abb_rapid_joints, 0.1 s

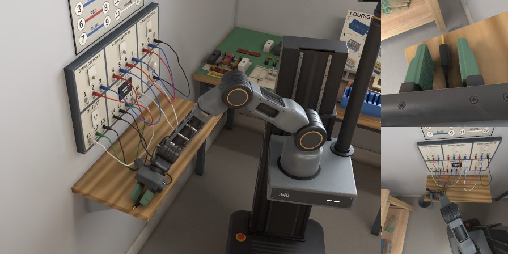R joints 78 50 96 -77 -43 -139, 302 -543 23, 76 -39 -53, -46 -89 -1, 33. Torso joints 466. Base. Camera 1388 -236 1213, -78 -10 -62, -15 99 3
MoveAbsJ [78.1,50.4,95.9,-77.2,-42.6,-139.4], vmax, fine, tool0;
g_MoveTo 32.5;
Set_torso [465.9];
Set_base [0.0,0.0,0.0];

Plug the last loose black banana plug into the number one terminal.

MoveAbsJ [78.1,50.7,95.8,-77.0,-42.6,-139.6], vmax, fine, tool0;
g_MoveTo 0.0;
